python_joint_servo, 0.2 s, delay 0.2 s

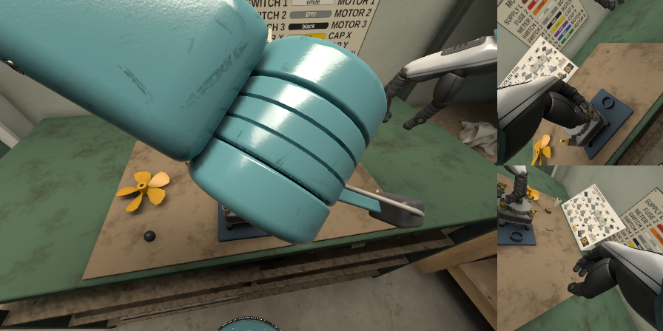R joints 137 71 -100 108 111 -70 -7, 499 -288 202, 0 0 -100, 70 71 0, 24, tips 15 28 125, 23 66 126, 6 67 126. L joints 151 3 -101 126 91 -74 118, 369 -38 146, 0 0 -100, -100 7 0, 7, tips 15 -36 125, 24 -58 125, 7 -58 126. Torso joints 190. Base. Head 0 48. Camera 199 0 400, 67 0 -74, 0 -100 0
right.servo_j([2.383, 1.241, -1.745, 1.891, 1.935, -1.217, -0.115])
right.gripper.move(0.024)
right.move_thumb(0.015, 0.028, 0.125)
right.move_index(0.023, 0.066, 0.126)
right.move_middle(0.006, 0.067, 0.126)
left.servo_j([2.632, 0.059, -1.767, 2.194, 1.582, -1.285, 2.064])
left.gripper.move(0.007)
left.move_thumb(0.015, -0.036, 0.125)
left.move_index(0.024, -0.058, 0.125)
left.move_middle(0.007, -0.058, 0.126)
torso.move(0.190)
base.move(0.000, 0.000, 0.000)
head.move(0.000, 0.838)

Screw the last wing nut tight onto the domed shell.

right.servo_j([2.383, 1.240, -1.745, 1.892, 1.935, -1.217, -0.113])
right.move_thumb(0.015, 0.027, 0.125)
left.servo_j([2.523, 0.201, -1.802, 2.295, 1.374, -1.094, 1.742])
left.move_thumb(0.015, -0.036, 0.124)
left.move_index(0.024, -0.057, 0.125)
